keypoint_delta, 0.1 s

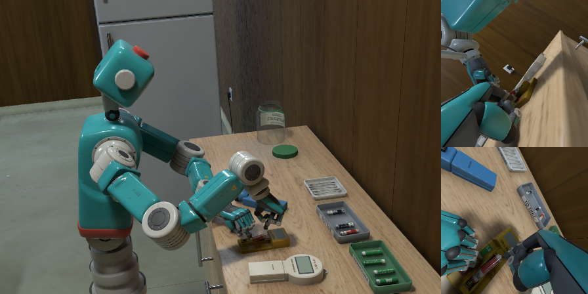R 62 615 984, -23 97 -7, 94 24 25, 0, tips 14 29 53, 12 30 82, 4 29 49, -6 26 44, -15 25 39. L 17 657 1006, 43 75 -51, -48 66 58, 0, tips 14 -29 53, 9 -48 85, 4 -29 49, -6 -26 44, -15 -26 39. Camera 660, -3 39 92, 100 7 0

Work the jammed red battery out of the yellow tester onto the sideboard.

R501501500t500500500i500502501m500500500r500500500l500500500 L506504497498505505499505505t500500501i507535486m500500500r500500500l500500500
